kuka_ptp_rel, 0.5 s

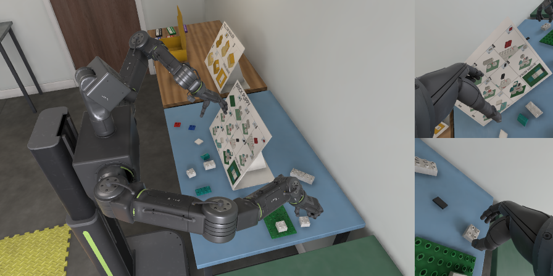R joints 92 31 -112 67 67 -47 60, 691 -214 58, -1 0 -100, 99 -13 -1, 46, tips 12 10 104, 20 69 105, 6 69 105, -8 34 56, -18 33 50. L joints 145 57 -126 134 82 -69 75, 435 189 266, 0 0 -100, -100 0 0, 81, tips 13 10 103, 18 -89 104, 3 -90 105, -11 -90 102, -24 -88 86. Torso joints 651. Base. Camera 279 -801 1020, 9 74 -66, 98 -17 -6

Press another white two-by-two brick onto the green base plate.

R: PTP_REL {A1 -0.22, A2 -0.02, A3 0.10, A4 -0.09, A5 -0.16, A6 0.06, A7 0.02}
R: GRIP(46.2)
L: PTP_REL {A1 -0.03, A2 0.03, A3 -0.02, A4 -0.04, A5 -0.02, A6 0.03, A7 -0.06}
